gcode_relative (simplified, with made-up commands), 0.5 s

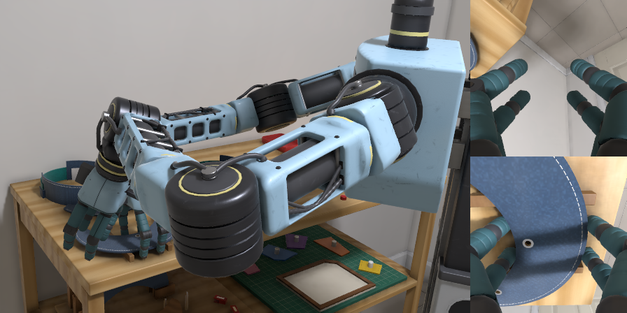R 500 74 817, -1 0 -100, -82 58 0, 68, tips 19 -43 131, 19 42 131, -19 41 131, -19 -42 131. L 492 272 922, 37 3 -93, -19 98 -5, 40, tips 19 28 131, 19 -28 131, -19 -28 131, -19 28 131. Base. Camera 20 945 1365, 30 -89 -34, -94 -34 5

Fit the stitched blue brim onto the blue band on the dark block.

T1 G91 G1 X0.0 Y0.3 Z13.2 A0.0 B0.0 C0.0 S48.3
T1 M100 (thumb) 0.0 15.0 -2.1
T1 M100 (index) 0.0 -21.9 -4.0
T1 M100 (middle) 0.0 -22.5 -4.0
T1 M100 (ring) 0.0 23.2 -4.1
T2 G91 G1 X0.0 Y0.0 Z0.0 A0.0 B0.0 C0.0 S40.2
